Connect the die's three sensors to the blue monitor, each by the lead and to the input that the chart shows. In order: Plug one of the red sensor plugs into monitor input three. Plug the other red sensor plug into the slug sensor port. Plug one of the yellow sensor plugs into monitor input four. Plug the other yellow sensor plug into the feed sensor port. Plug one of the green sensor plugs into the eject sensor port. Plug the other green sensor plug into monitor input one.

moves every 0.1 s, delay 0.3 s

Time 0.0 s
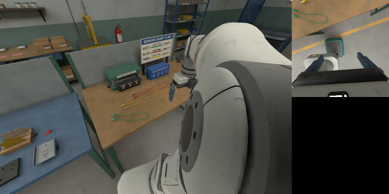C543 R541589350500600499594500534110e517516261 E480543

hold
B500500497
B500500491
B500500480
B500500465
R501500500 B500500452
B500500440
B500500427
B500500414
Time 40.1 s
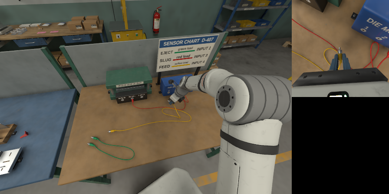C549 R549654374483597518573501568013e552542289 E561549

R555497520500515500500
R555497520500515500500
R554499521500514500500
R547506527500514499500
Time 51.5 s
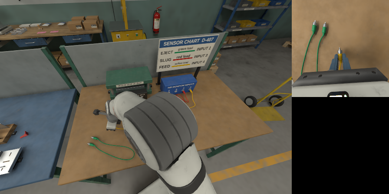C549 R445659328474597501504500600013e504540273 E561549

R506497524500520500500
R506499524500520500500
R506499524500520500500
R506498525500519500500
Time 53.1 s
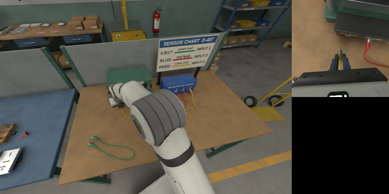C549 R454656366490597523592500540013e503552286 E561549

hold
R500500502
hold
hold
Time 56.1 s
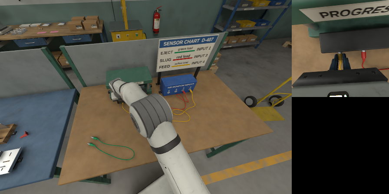C549 R454660377495597523597499522012e501562292 E561549

R500500498500500500510
R500500498500500500507
hold
hold
R500498499499500500513
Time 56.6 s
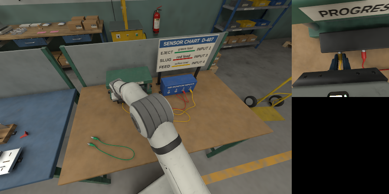C549 R454661377495597524597500522019e501561292 E561549

R500491496500499500500
R499483491500497500500
R493477478500491500500
R486476465500486500500
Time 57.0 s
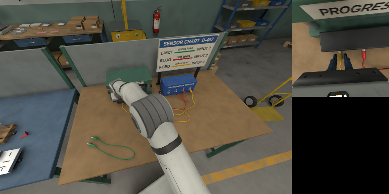C549 R454659376494597524597500523029e501560291 E561549

R479484454500482500500
R475492450500481500500
R473498449500481500500
R472499448500482500500
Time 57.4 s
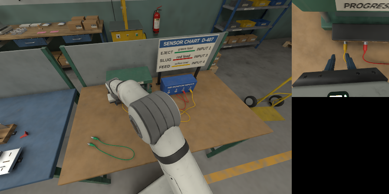C549 R449651364490597523592500539032e502550283 E561549

R472500447500482500500
R472500448500481500500
R472500448500481500500
R473499448500481500500
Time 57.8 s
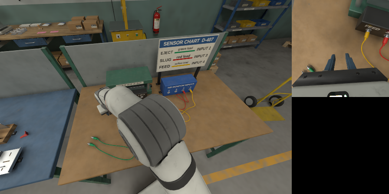C549 R438650343485597520579500561032e499542272 E561549

R473500447499482501500
R473502448499482501500
R476507455500483500500
R486507473500489500500
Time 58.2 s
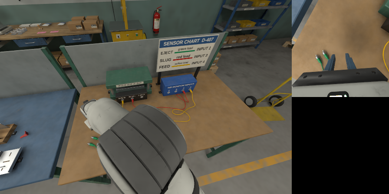C549 R427650322480597516560500580032e496538263 E561549

R495504490
hold
hold
hold
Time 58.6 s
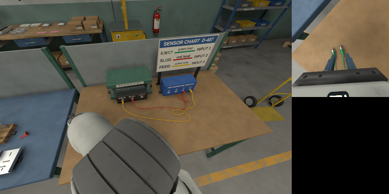C549 R421653309477597512547500588032e493538258 E561549

R499506498500495500493
R497510494500491500500
R497510494500492500500
hold
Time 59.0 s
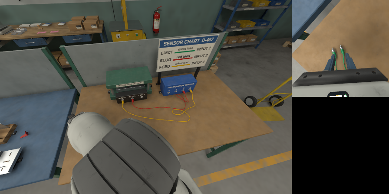C549 R421653309477597512545500589032e493538259 E561549

hold
R500500500
hold
hold
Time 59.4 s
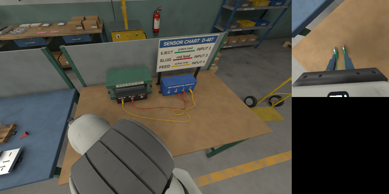C549 R420656308476597510539500592025e492539259 E561549

hold
R501504503500497500500
R500509506500494500500
R500515509500492500500
R500518510500492501500
R500521509500493501500
R500521507500495500500
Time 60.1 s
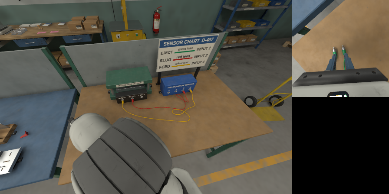C549 R420658309476597509534500594025e490541262 E561549

R500517503500497500500
R500512500
hold
R500502500
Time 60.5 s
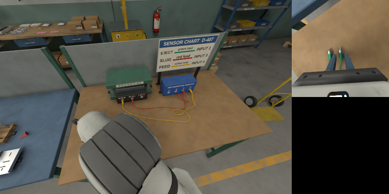C549 R420666312475597506525500597025e488546266 E561549

R500500500500500500475
hold
hold
hold
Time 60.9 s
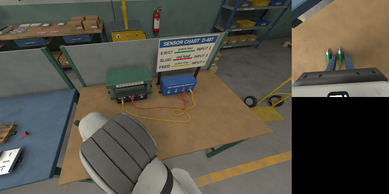C549 R420668312474596506525500597025e487547266 E561549

hold
hold
hold
hold
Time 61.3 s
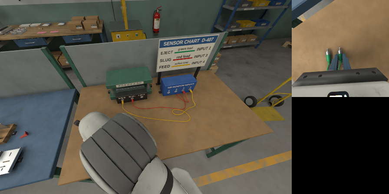C549 R420668312474596506525500597013e487547266 E561549

R501492500500503500500
R503482502500506500500
R511472509500510500500
R522470517500513499500
R533477526499515499500
R540487532500516500500
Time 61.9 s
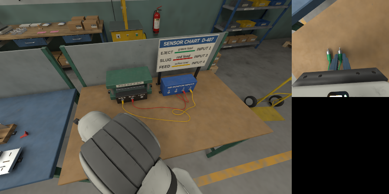C549 R422663314475596508532500595013e490544265 E561549

R544495535500515500500
R545496535500515500500
R545497535500515499500
R545497535500515499500
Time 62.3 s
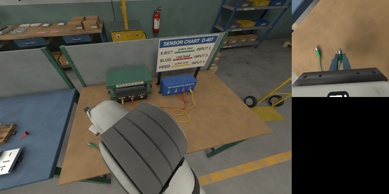C549 R436656325477597513551501586013e499539267 E561549

R545497535500515499500
R545497534500515500500
R544497534500515500500
R544497534500515499500
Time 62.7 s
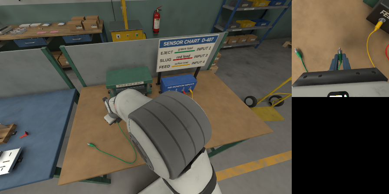C549 R454655339481597517568501573013e507537272 E561549

R545497534500515499500
R545497534500516499500
R545497535500515500500
R543500536500515500500
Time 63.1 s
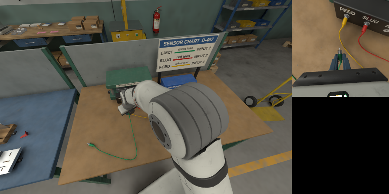C549 R472654353485597520582501558013e515538277 E561549

R535508539500515500500
R525515540500515499500
R513520535500514499500
R505518528500513500500
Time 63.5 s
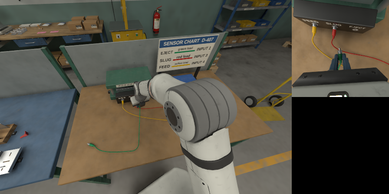C549 R489654368489597522592501539013e521542285 E561549

R500511517500508500500
R499504508
hold
R499499500501500500500
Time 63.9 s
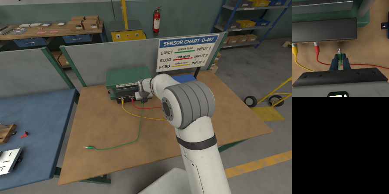C549 R492661379494597523597501523013e521551293 E561549

hold
hold
hold
hold
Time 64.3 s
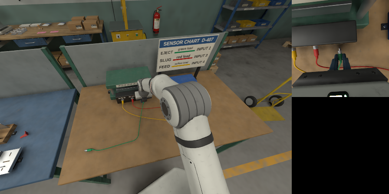C549 R492661380494597524597500522013e520551293 E561549

hold
hold
R500499502
R500498503
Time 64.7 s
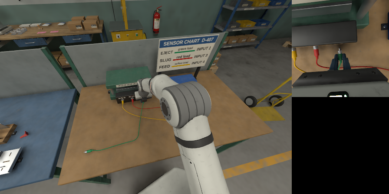C549 R492661380494597524597500522013e520551293 E561549

R499498504
R499498505
R498499505
R499500505
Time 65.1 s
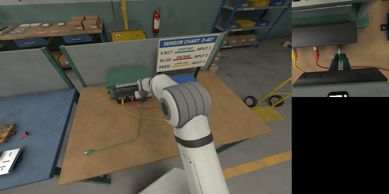C549 R492661381494597524597500522013e520552294 E561549

R499500506
R499499506
R498500507
R498500508
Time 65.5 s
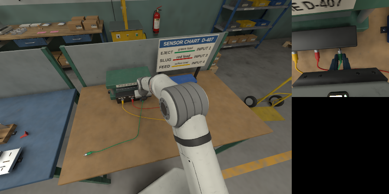C549 R491660383494597523597500522013e520553295 E561549

R498500509
R498500511
R497500512
R497500511
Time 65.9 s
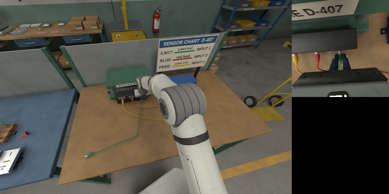C549 R491660385495597522597500522013e520555297 E561549

R500500501501500500500
hold
hold
hold
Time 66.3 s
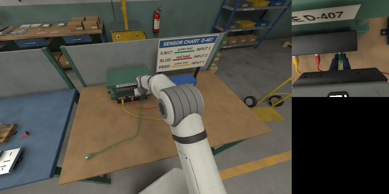C549 R491660386495597522598500522013e520556297 E561549

hold
hold
R500500499501500500500
R501500498
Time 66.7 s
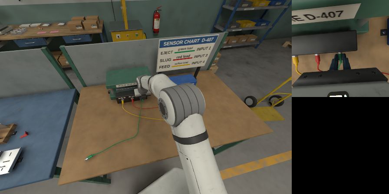C549 R491660385495597522597500522013e520555296 E561549

hold
hold
hold
hold
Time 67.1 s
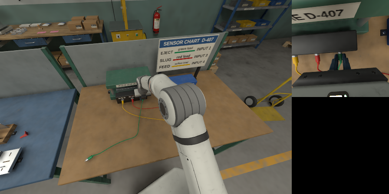C549 R491660385495597524597500522013e520554296 E561549

hold
hold
hold
hold
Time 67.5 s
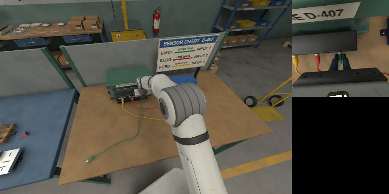C549 R491660385495597524597500522013e520554296 E561549

hold
hold
hold
hold
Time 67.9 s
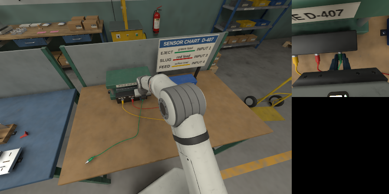C549 R491660385495597524597500522013e520554296 E561549

hold
hold
hold
hold
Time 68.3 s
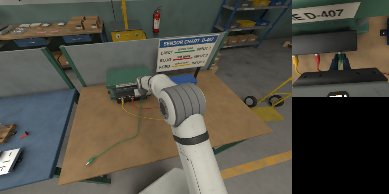C549 R491660385495597524597500522013e520554296 E561549

hold
hold
hold
hold
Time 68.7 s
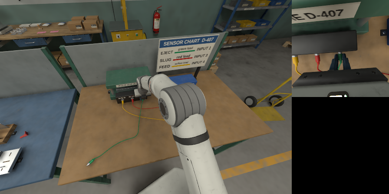C549 R491660385495597524597500522013e520554296 E561549

hold
hold
hold
hold
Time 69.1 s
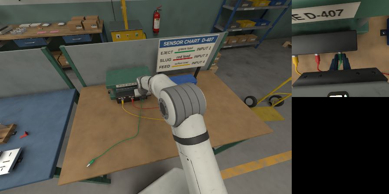C549 R491660385495597524597500522013e520554296 E561549

R500499500500500500500
hold
hold
hold
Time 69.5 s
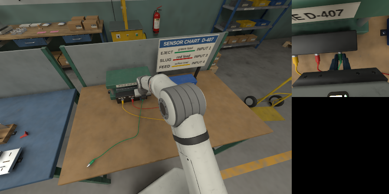C549 R491660385495597524597500522013e520555296 E561549

R500499500500500500510
R500500500500500500507
hold
hold
R500500499500500500511
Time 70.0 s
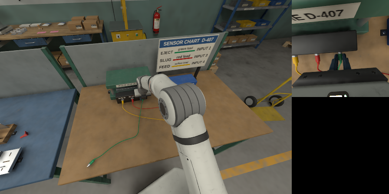C549 R491660385495597524597500522022e520555296 E561549

R500494497500499500500
R500486493
R498480486500494500500
R495479480500486500500
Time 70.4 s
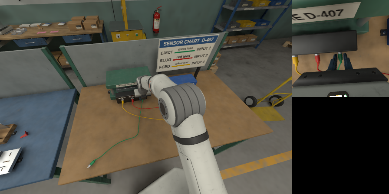C549 R491660385495597523597500523026e520554295 E561549

R491483475500481500500
R487489472500480500500
R485494470500480500500
R485497469500479500500
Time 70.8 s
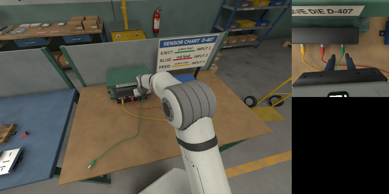C549 R489652378491597523592500538032e521546289 E561549

R485499469500479500500
R484500469500480500500
R484500469500480500500
R484499469500480501500
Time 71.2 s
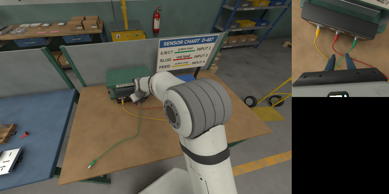C549 R483651365485597519578500563032e521540283 E561549

R485499469500480501500
R485500469500480500500
R485500469500479500500
R485500469500479500500
